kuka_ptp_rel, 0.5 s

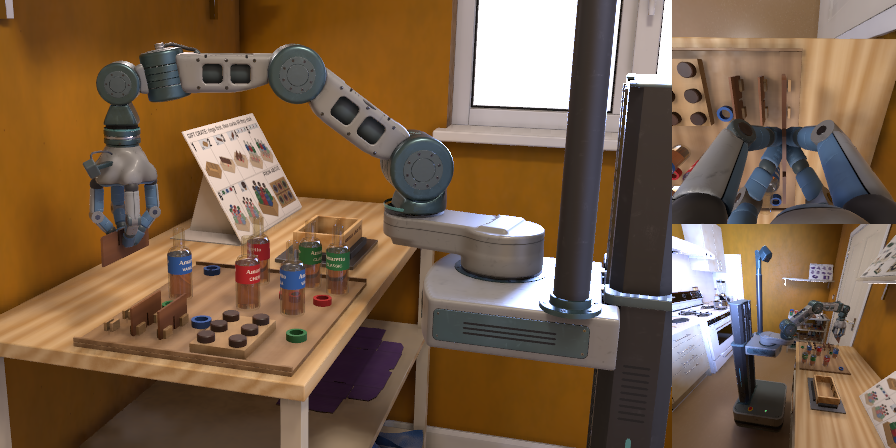R joints 12 -37 46 55 -1 79 69, 679 179 961, 1 1 -100, 73 -69 0, 4, tips 0 -12 156, 11 0 157, 0 11 157, -12 0 157. Torso joints 570. Base. Camera -69 1365 1331, 29 -93 -25, -95 -30 1

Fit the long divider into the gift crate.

PTP_REL {A1 11.61, A2 -5.98, A3 -13.04, A4 14.67, A5 -0.01, A6 -1.61, A7 -5.63}
GRIP(0.0)
